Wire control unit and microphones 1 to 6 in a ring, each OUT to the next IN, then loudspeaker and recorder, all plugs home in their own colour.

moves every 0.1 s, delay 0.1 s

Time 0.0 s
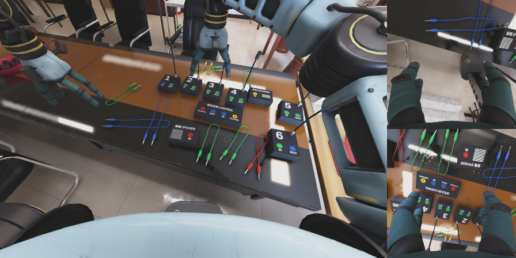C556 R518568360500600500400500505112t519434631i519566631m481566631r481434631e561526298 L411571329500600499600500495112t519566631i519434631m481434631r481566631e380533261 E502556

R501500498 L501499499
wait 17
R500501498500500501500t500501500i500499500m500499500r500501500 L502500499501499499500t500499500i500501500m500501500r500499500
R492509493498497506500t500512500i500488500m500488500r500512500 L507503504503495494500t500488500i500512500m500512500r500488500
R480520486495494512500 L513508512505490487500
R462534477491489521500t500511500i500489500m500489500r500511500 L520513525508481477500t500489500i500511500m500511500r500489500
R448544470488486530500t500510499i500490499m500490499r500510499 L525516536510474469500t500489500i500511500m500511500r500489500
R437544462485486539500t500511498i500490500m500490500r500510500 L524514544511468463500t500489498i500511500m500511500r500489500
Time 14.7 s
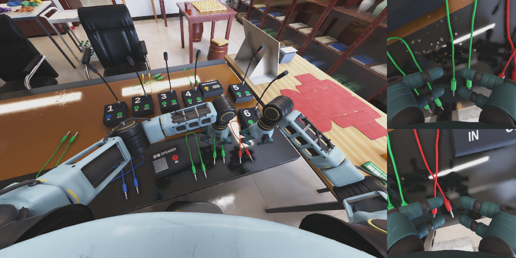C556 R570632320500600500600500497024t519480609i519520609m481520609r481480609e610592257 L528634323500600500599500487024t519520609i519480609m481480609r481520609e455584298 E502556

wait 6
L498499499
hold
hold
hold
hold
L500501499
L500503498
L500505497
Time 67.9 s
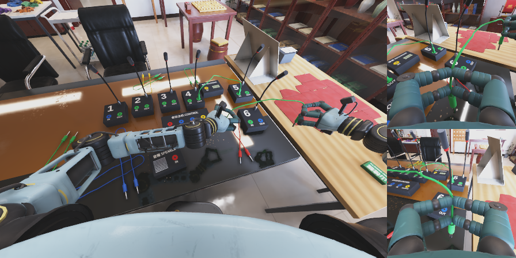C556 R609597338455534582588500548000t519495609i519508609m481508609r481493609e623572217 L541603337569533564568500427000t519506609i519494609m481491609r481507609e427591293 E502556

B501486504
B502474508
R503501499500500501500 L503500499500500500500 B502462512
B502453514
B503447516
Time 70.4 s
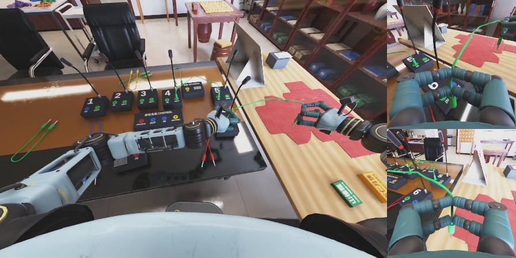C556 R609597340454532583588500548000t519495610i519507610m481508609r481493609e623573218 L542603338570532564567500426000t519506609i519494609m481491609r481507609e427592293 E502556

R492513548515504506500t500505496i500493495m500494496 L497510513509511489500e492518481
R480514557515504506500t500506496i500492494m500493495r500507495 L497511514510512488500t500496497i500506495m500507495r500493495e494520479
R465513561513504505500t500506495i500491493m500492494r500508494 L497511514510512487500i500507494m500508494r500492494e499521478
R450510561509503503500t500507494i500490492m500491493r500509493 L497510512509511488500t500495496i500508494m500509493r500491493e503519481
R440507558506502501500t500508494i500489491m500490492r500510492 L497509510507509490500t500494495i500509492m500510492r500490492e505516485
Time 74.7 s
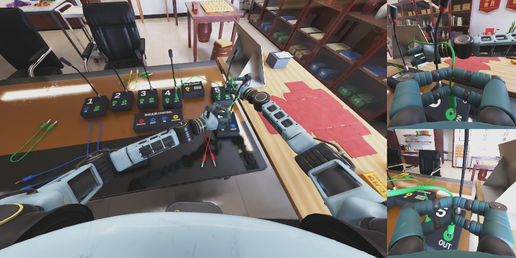C556 R556611403459517589590496543000t519495610i519508610m481509609r481493609e593589279 L541608345587503549549500413000t519506609i519494609m481491609r481507609e426603281 E502556

hold
hold
hold
hold
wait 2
R495498497504499501500
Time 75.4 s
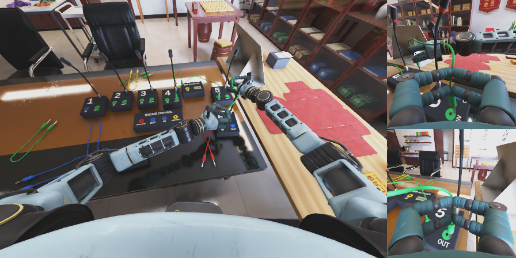C556 R557609403458517589590496543000t519495610i519508610m481509609r481493609e595588279 L541608345587503549549500413000t519506609i519494609m481491609r481507609e426603281 E502556

R494498496507499501500
R493499495509500502500
R495500494509500502500
R497500495507501502500
hold
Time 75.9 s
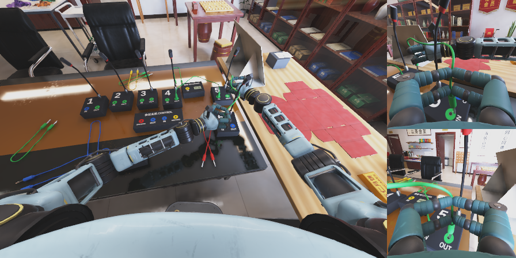C556 R555609402457509590590494543000t519495610i519508610m481509609r481493609e590595277 L541608345587503549549500413000t519506609i519494609m481491609r481507609e426603281 E502556

hold
hold
hold
hold
hold
R498500500498500498500
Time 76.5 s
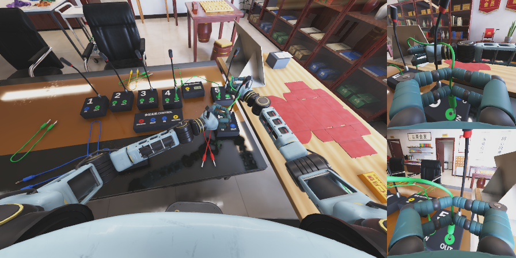C556 R555609401458506591590494542000t519495610i519508610m481509609r481493609e587598275 L541608345587503549549500413000t519506609i519494609m481491609r481507609e426603281 E502556

R497502501497500497500
R497504502
R498506502
R498506502499500499500
R498506502
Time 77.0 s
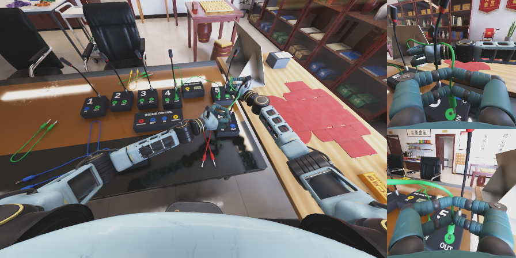C556 R554610402458509590590493543000t519495610i519508610m481509609r481493609e588596277 L541608345587503549549500413000t519506609i519494609m481491609r481507609e426603281 E502556

R498505502
R498505502
R498505501
R499505499
hold
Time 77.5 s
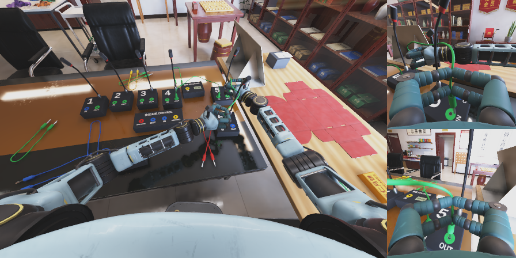C556 R554613403458510590590493543000t519495610i519508610m481509609r481493609e585597278 L541608345587503549549500413000t519506609i519494609m481491609r481507609e426603281 E502556

hold
R500500499
hold
hold
hold
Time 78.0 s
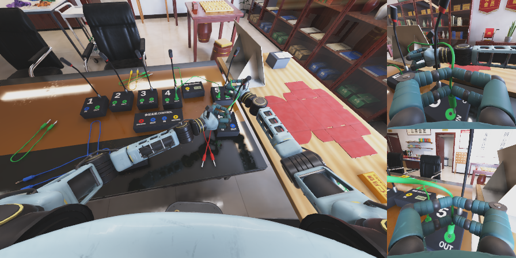C556 R554614403458510590590493543000t519495610i519508610m481509609r481493609e584597278 L541608345587503549549500413000t519506609i519494609m481491609r481507609e426603281 E502556

R499503499
R499508499
R499513499
R498515499
R498516499
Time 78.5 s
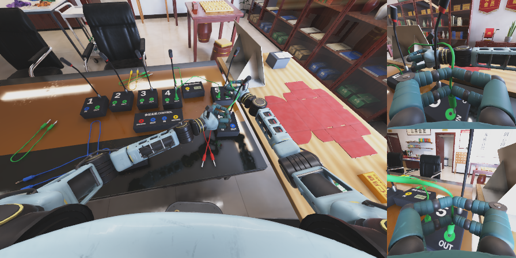C556 R554616403458509590590493543000t519495610i519508610m481509609r481493609e582598278 L541608345587503549549500413000t519506609i519494609m481491610r481507609e426603281 E502556

R499516499
R500515499
R500514499
R500511499t500504497i500494496m500495497
Rr500505497
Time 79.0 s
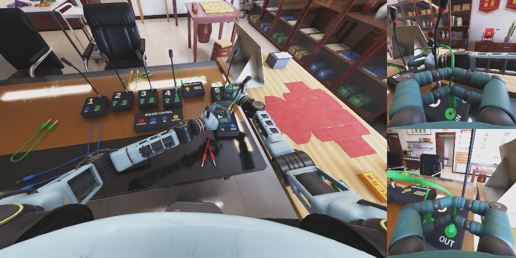C556 R554621404458509590590493543000t519495610i519508610m481508609r481493609e578599280 L541608346587503549549500413000t519506609i519494609m481491610r481507609e427603281 E502556

Rt500505496i500493495m500494496r500505496
Ri500492494r500506496
Rm500493496
Rt500506495i500491493m500493495r500507495
Rm500492495
R500504499i500490493m500492494r500508494
R500506499t500507494i500489492m500491493r500509493
Ri500489491
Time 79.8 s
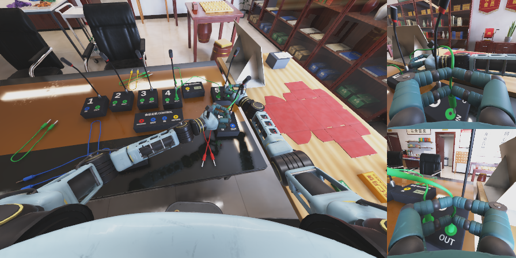C556 R554622404458510590590493543000t519495610i519508610m481508608r481493609e577599280 L541608345587503549549500413000t519506609i519494609m481491610r481507609e427603281 E502556

Rt500508494i500488491m500490493r500510493
R500503499t500508493i500488490m500489492r500510492
R500500499
R500499499t500503496i500493494m500494495r500505495
Rt500492499i500504498m500505499r500495499
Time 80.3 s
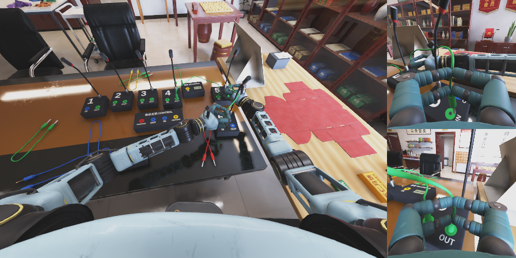C556 R554622404458510590590493543000t519495610i519507609m481508608r481493609e577599280 L542608346587503549549500413000t519506609i519494609m481491610r481507609e427603282 E502556

Rt500485499i500512499m500512500r500488500
Rt500485500i500514500m500514501r500486501
Ri500510501r500487501
Rt500497501m500505501r500494501
Rr500499500
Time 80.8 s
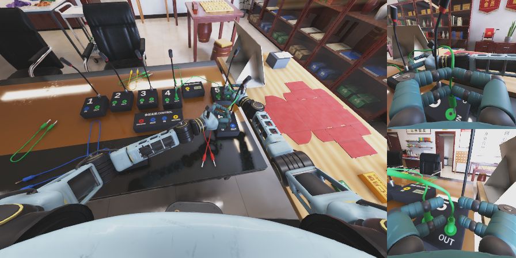C556 R554622403458510590590493543022t519480609i519519609m481519609r481481609e578599279 L541608345587503549549500413000t519506609i519494609m481491610r481507609e426603281 E502556

hold
Rm500499500
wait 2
R506496489 L496499501503500502500
R512494478 L494499503506500504500
R523492466e539509467 L493499503507500504500
R531491458e546506460 L495499502505500503500
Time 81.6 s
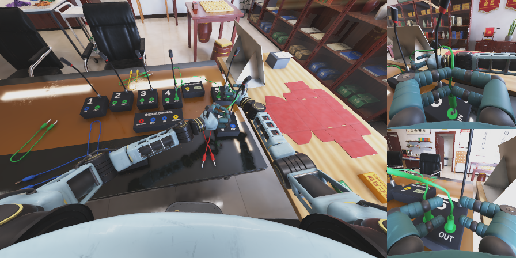C556 R555621401458510590590493542024t519480610i519520609m481520609r481480609e581600276 L541608346587503550549503413000t519506609i519494609m481491610r481507609e426602281 E502556

R540490453e548502455 L497500501503500502500
R546490450e545500452 L498500500
R552490450e540498451
R555490451e534496452
R556490452e529494454
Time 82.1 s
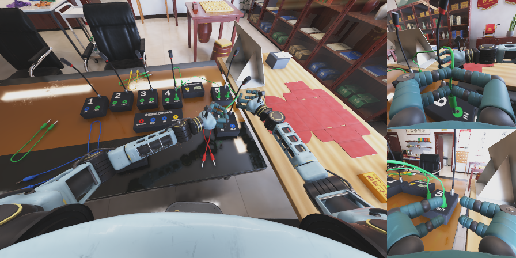C556 R571618384459510591590493542024t519480610i519520609m481520609r481480609e599602258 L539609347587504550549508413000t519506609i519494609m481491610r481507609e425602281 E502556

R557490453e524492455
R557489453e522489457
R557487453500500501500e520486458
R553485456498500501500e520483462
R547482459497500501500e520479466
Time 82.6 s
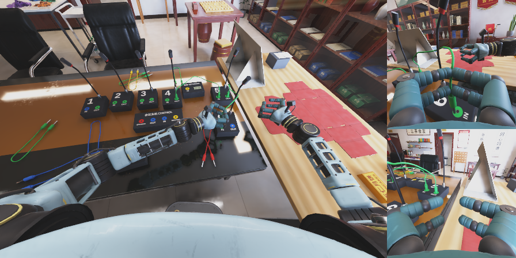C556 R593615365458510590590493542024t519480610i519520609m481520609r481480609e609598239 L539609347587504550549508413000t519506609i519494609m481491610r481507609e425602282 E502556

R536480467495500501500
R526480474495500502500
R516482483495500502500
R509486489496500502500
R504491494
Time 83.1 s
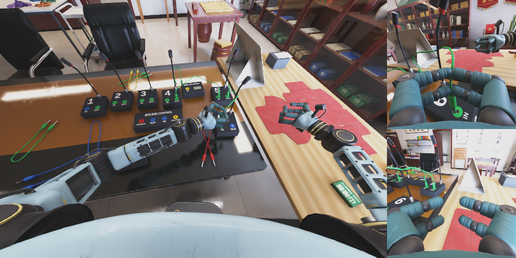C556 R607608352458515590590498543024t519480610i519520609m481520609r481480609e617589228 L539609347587504550549508413000t519506609i519494609m481491610r481507609e425602282 E502556

hold
R500497498
hold
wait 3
L503501497
L506503495
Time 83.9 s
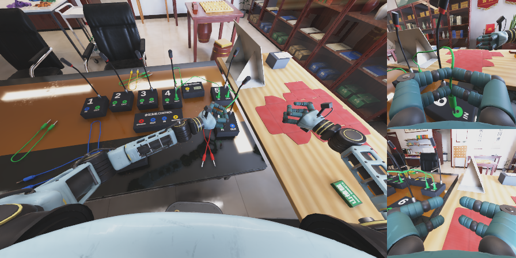C556 R608606351458517589590500543024t519480610i519520609m481520609r481480609e618586227 L539609347587504550549508413000t519506609i519494609m481491610r481507609e425602282 E502556

L507505496
L505506498
L503506500
L502507501
L502506501
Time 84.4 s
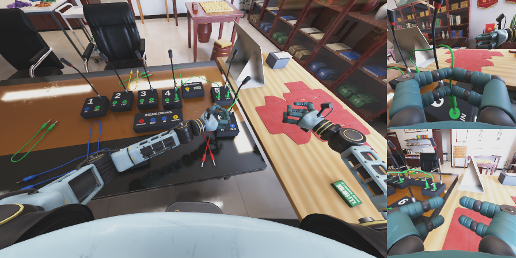C556 R608606351458517589590500543024t519480610i519520609m481520609r481480609e618586227 L541611346587504550549508413000t519506609i519494609m481491610r481507609e427603281 E502556

L502506500
L501505500
L499505499
hold
hold
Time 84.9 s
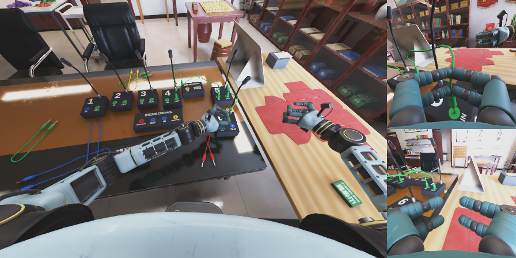C556 R608606351458517589590500543024t519480610i519520609m481520609r481480609e618586227 L542613346587504550549508413000t519506609i519494609m481491610r481507609e429605280 E502556

hold
hold
L500505498
L500510498
L500514498
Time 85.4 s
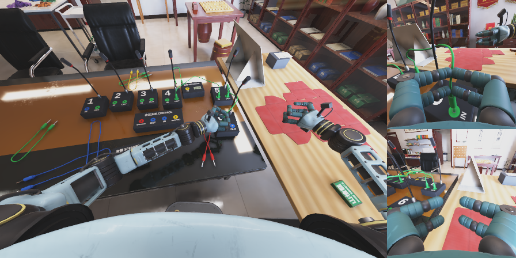C556 R608606351458517589590500543024t519480610i519520609m481520609r481480609e618586227 L542615346587504550549508413000t519506609i519494609m481491610r481507609e429605279 E502556

L500516498
L500517499t500496497i500506495m500507495r500493495
L500516499t500495497i500508495m500509494r500492494
L499516500500500501500t500494496i500509494m500510493r500490493
L499513500t500494495i500510492m500511492r500489492
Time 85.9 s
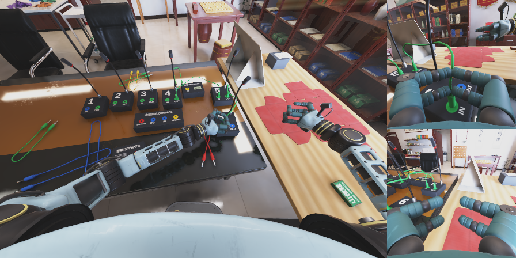C556 R608606351458516589590500543024t519480610i519520609m481520609r481480609e618587227 L543620346587503549549508413000t519506609i519494609m481491609r481507609e432607277 E502556

Lt500493495m500512491r500488491
Lt500493494i500511491m500512490r500488490
hold
L498508500
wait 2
L498509500
L498511500
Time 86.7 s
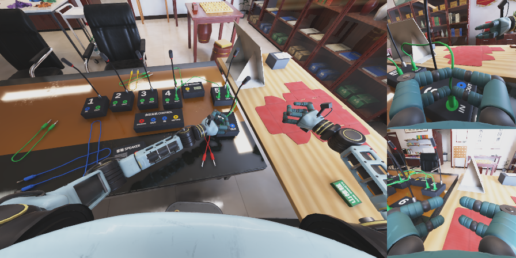C556 R608606351458516589590500543024t519480610i519520609m481520609r481480609e619587228 L543621347587504549549509413000t519506609i519494609m481491609r481507609e433608277 E502556

hold
hold
L499503501t500494496i500509493m500510493r500491493
L499499501t500495497i500507495m500509495r500493495
L499498500t500500498i500502497m500504496r500497497
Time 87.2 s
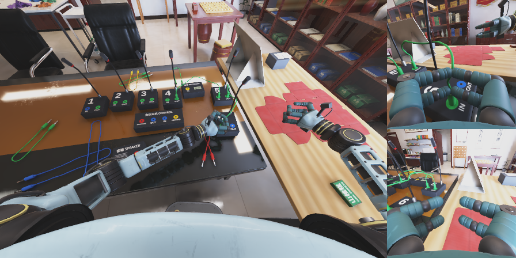C556 R608606351458516589590500543024t519480610i519520609m481520609r481480609e619587228 L543621347587504549549509413000t519506608i519494609m481491609r481506609e433608277 E502556

L499498500t500508500i500493499m500495499r500507499
Lt500513500i500487500m500490500r500513500
Lt500513501i500486501m500489501r500513501
Lm500491501
L499499499t500503500i500495500m500496500
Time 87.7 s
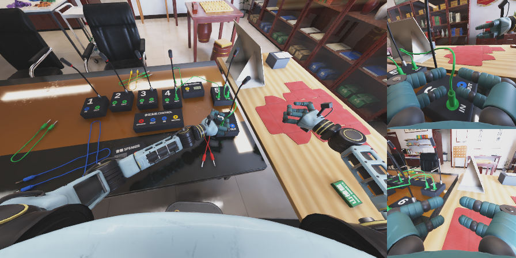C556 R608606351458517589590500543024t519480610i519520609m481520609r481480609e618586227 L543621346587504549549509413020t519519609i519483609m481482609r481518609e432608276 E502556

hold
hold
hold
R500487500500497500500t500499499i500501500m500501500r500499500 L488497493
R501473501500493500500 L476494485
R502454503500489500500 L461490476
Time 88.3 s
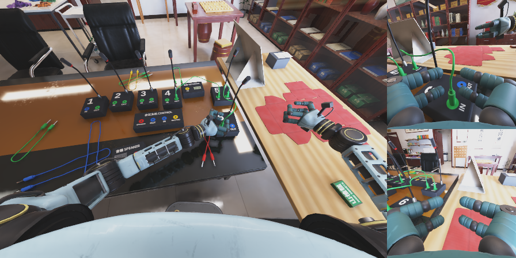C556 R608605351457516589590500544024t519480609i519520609m481520609r481480609e618586227 L541620345587504550549509413024t519520609i519480609m481480609r481520609e431608276 E502556

R503441504500486499500t500499500e513477519 L450488470
R504429505500484499500e514472525 L441487465
R505423505500482500500e512472532 L435486462
R506419505500481500500e509472539 L431485461500500502500
R507418505500480500500 L429483463498500504500
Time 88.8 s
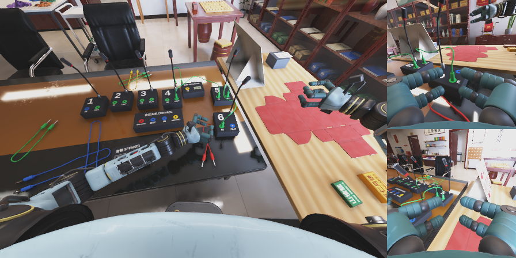C556 R610580353440517578579500561026t519479609i519521609m481521609r481479609e624576234 L520616334587505550549508413024t519520609i519480609m481480609r481520609e411605267 E502556

R508417506500481500500 L429481468496500508500
R509419506501481500500 L431481475493500511500
R507429506501484500500 L440482482491500513500
R505441505501487499500 L449484489491499513500
R503452504500490499500 L456486493491499514500
